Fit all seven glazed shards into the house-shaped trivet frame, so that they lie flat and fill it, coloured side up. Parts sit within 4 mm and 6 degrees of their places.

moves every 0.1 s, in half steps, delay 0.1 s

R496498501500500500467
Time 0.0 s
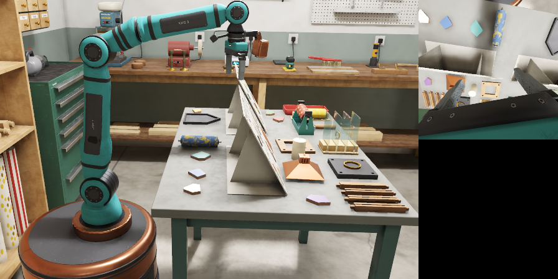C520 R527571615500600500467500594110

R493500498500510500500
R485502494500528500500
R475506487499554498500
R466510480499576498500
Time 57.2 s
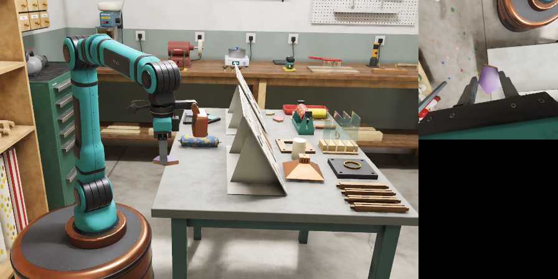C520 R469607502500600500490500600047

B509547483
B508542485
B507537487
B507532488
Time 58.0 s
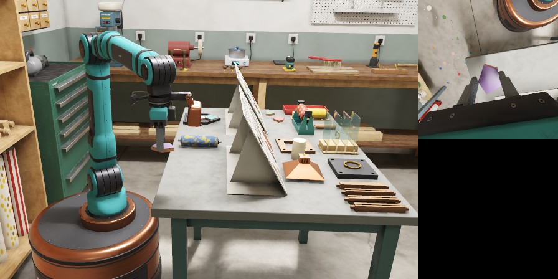C520 R465607524500600500498500600047

B501504499
B500504499
B499509496
B498516494
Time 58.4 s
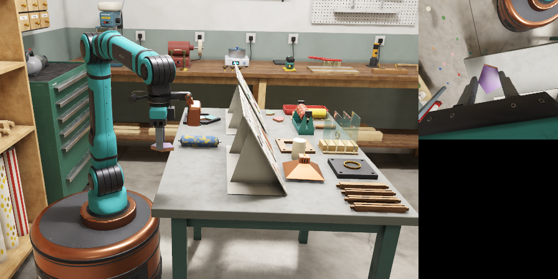C520 R464608526500600500499500600047

B498523492
B497528490
B497533487
B497539485
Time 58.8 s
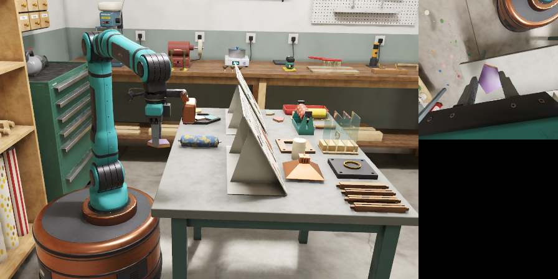C520 R460607534500600500501500600047

B496544484
B495549482
B495553480
B496557479
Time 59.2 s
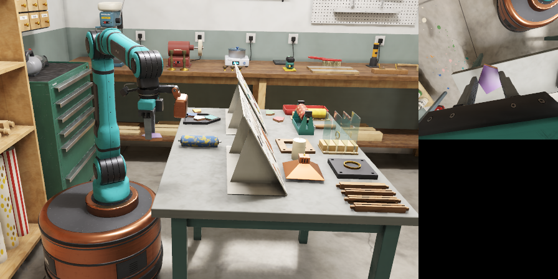C520 R452607549500600500506500600047

B496561477
B495564476
B494567475
B494569474
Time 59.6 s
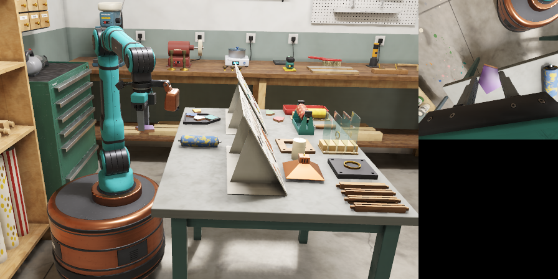C520 R444607571500600500513500599047

B495572473
B495573473
B494574473
B494574472
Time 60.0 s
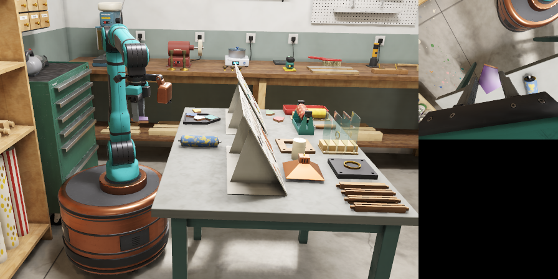C520 R436607596500600500521500598047

B494574472
B495574473
B495573473
B494571473
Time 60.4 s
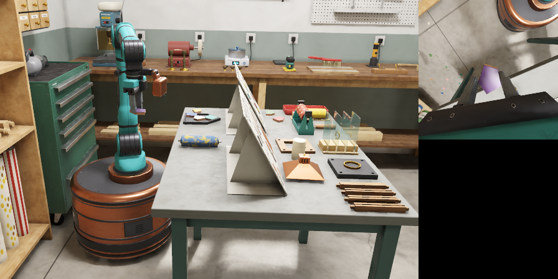C520 R430607623500600500529500596047

B494569474
B495566475
B495563477
B495560478
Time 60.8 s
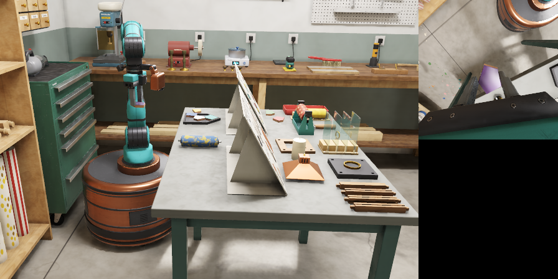C520 R426607648500600500537500593047

B495557479
B496553480
B496548482
B496543484
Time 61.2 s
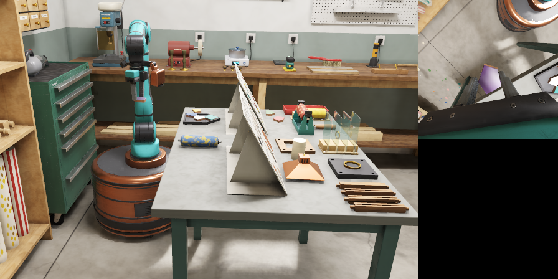C520 R424607668500600500542500591047

B497538486
B497532488
B498527490
B498521492
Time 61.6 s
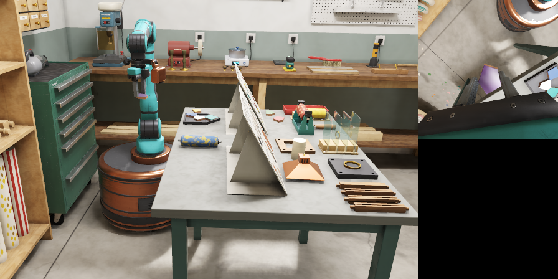C520 R424607682500600500546500589047

B498515494
B499509496
hold
B503506497
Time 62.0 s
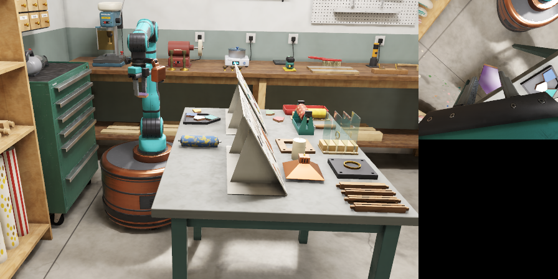C520 R423607687500600500547500588047

B508513493
B514522488
B520530484
B525538479
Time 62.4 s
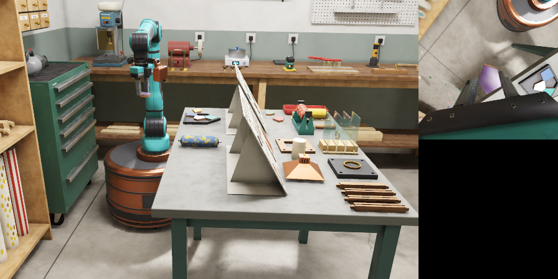C520 R426607690500600500550500587047

B529544476
B532549473
B534553470
B536556468
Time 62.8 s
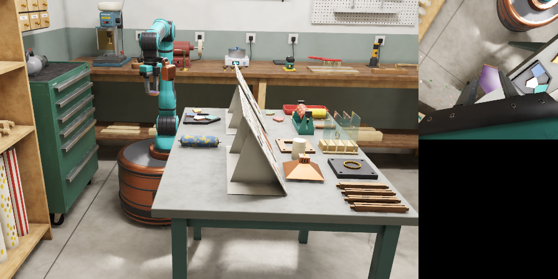C520 R436607699500600500556500583047

B538557468
B538557469
B537555469
B535553470
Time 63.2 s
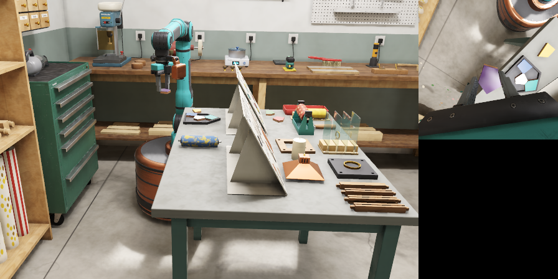C520 R449607709500600500564500577047

B532549473
B528544476
B524537479
B519529483
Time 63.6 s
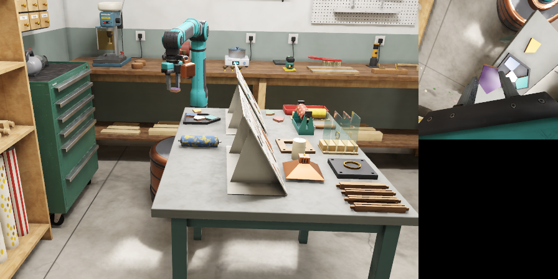C520 R460607716500600500570500572047

B514521488
B508513493
hold
hold
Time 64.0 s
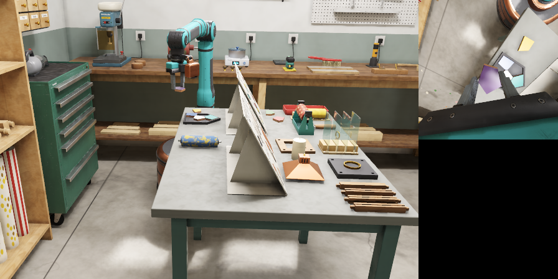C520 R465607719500600500572500570047

hold
hold
hold
hold
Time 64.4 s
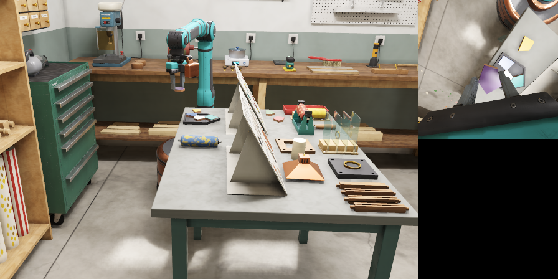C520 R464607719500600500572500570047

R515510495500480500500
R535528484500458500500
R558552471500430500500
R576570463500410500500
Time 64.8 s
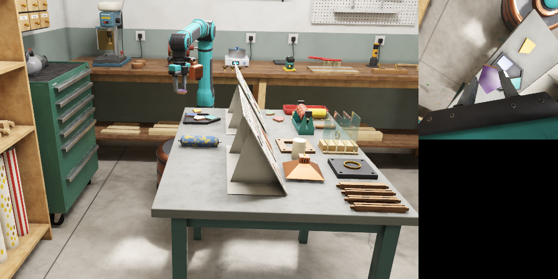C520 R468611717500600500559500581046

R587582457500396500500
R591586456499390498500
R589584456499392498500
R581578459499400498500
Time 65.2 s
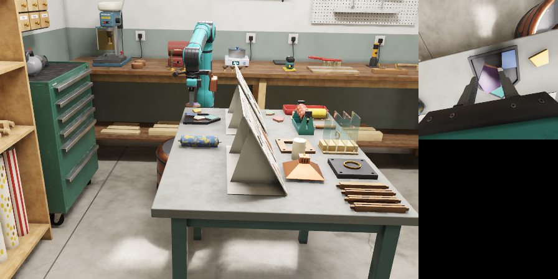C520 R484627708500600500494500600046

R563560469499422498500
R544542479499446498500
R524520490497472499500
hold
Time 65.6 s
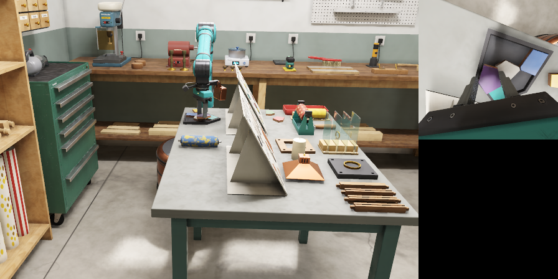C520 R496638702500600500449500586046

R501498502500498500500
hold
hold
R501502502
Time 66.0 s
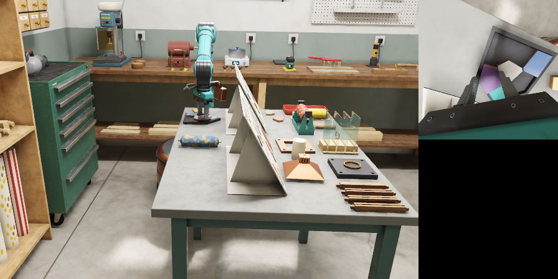C520 R496639702500600500447500585047

R501510502498502501500
R501516502
R499514503
R499508504
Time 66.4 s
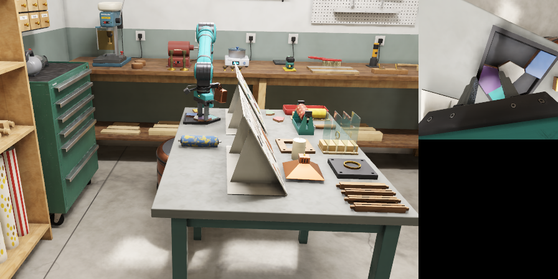C520 R496641702500600499448500585046

hold
R501500502
hold
hold
R501496502500500500514
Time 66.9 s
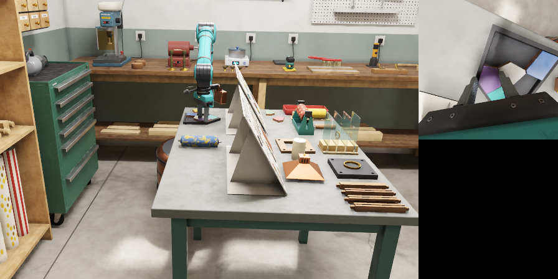C520 R496643702500600500448500585047

R501496502500500500506
hold
hold
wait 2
R497474505
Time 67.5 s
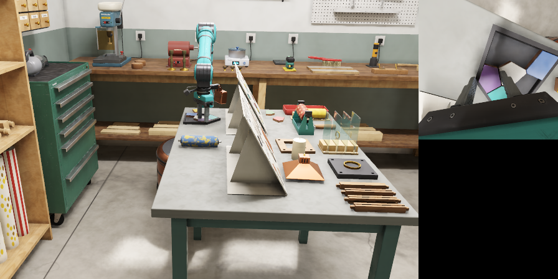C520 R496642702500600500448500585053

R492446507
R481408513
R470384518500500500522
R463368523
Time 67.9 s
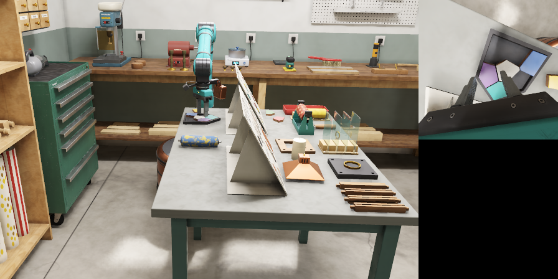C520 R495634703500600500447500585053

R460362526
R460360526
R457358524
R457358524
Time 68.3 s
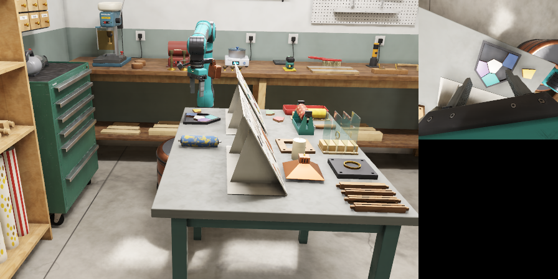C520 R487609707500600499447501585075

R460358526
R467358528500498500500
R484362528500496500500
R529384531501486502500
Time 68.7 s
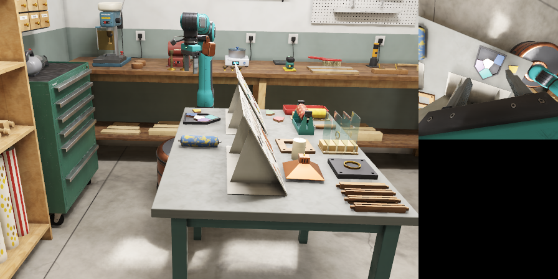C520 R480582711501600499447501585075

R580414533501478502500
R620452532501472502500
R638478531500470500500
R645496526500470500500
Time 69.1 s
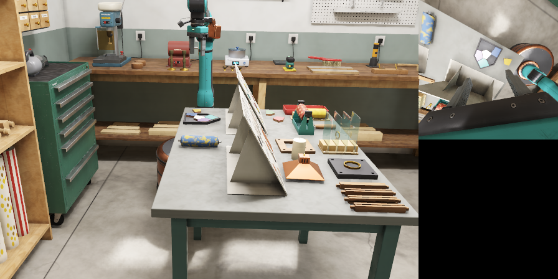C520 R492565717500600499437500578075

R647498526502470499500
R647500526501470497500
R647500526499470498500
R647500526499470498500
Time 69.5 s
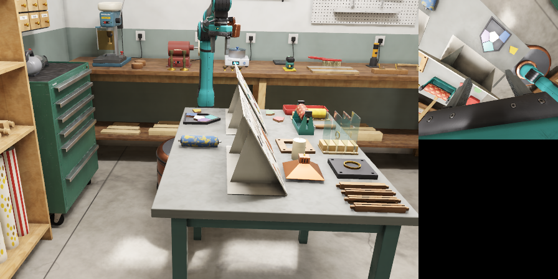C520 R519564721499600500423499564075

R647498526499468498500
R647500524501468497500
R647506524501470497500
R641526519499472498500
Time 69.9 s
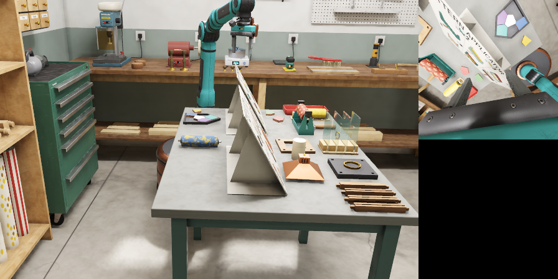C520 R546564725499600500412500547075

R630552512499476498500
R606586501499484498500
R582614492501490497500
R560632485
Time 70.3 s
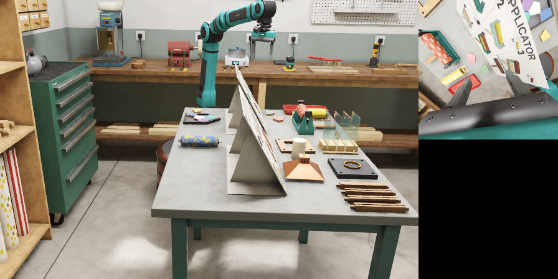C520 R570573728499600499406500533075

R548638480
R541640478
R539640479
R540638481
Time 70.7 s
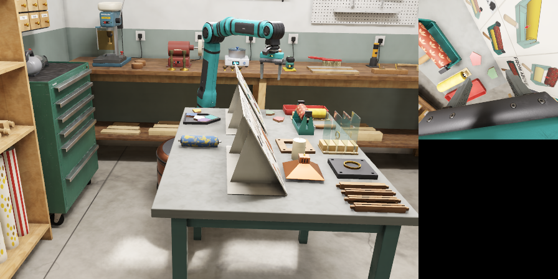C520 R581599724500600500405500531075

R540636481
R540630481
R536618482
R527592487
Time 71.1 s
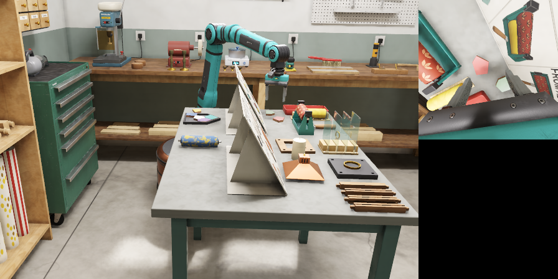C520 R588625720500600500405500531075

R516562493
R508530498
R504510501
hold
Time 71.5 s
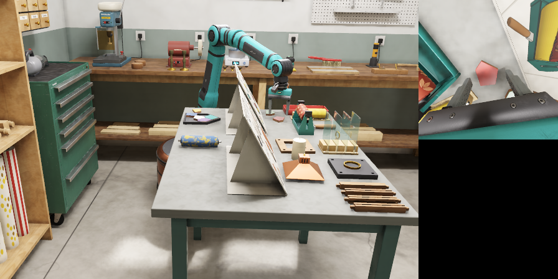C520 R592639718500600500405500531075

hold
hold
R498510501500500500490
R497522499
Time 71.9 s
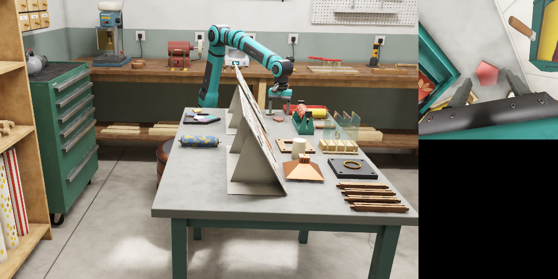C520 R593639718500600500405501531073

R499528498
R500524500
R499514503
R499504503
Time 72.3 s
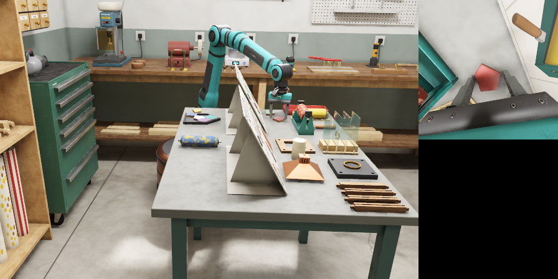C520 R593645717500600500405500531065

hold
R501498502500500500476
hold
hold
